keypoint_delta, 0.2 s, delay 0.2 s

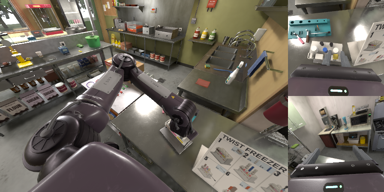R 536 164 -462, 95 26 -17, -23 24 -94, 110. L 246 509 262, 50 79 35, 57 0 -82, 29. Base. Head 40 44. Camera 757, 0 69 72, 100 0 0

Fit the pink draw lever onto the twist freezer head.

R500500500 L480461486501500500501500500 B500500500 E499500
